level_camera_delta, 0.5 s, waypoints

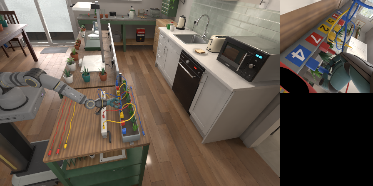R -88 683 697, 93 32 -19, 22 -4 98, 2, tips 13 28 89, 15 48 91, 5 38 52. Base. Camera 1595, 4 63 78, 100 -6 0

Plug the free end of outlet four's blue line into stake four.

R500511496500500501498t505523485i505479485m500500501 B500500500
